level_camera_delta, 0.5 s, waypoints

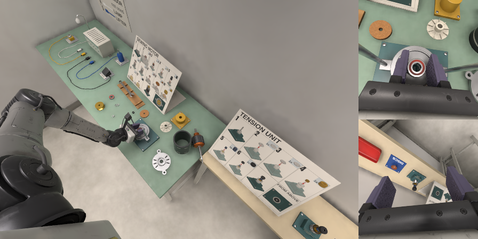R 479 623 -311, 12 98 13, -99 13 -2, 94. L -219 833 402, 59 57 57, 69 1 -72, 34. Base. Head 45 61. Camera 1731, 0 88 48, 100 0 0

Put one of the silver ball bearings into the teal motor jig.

R500500500 L500512500500499500466 B500500500
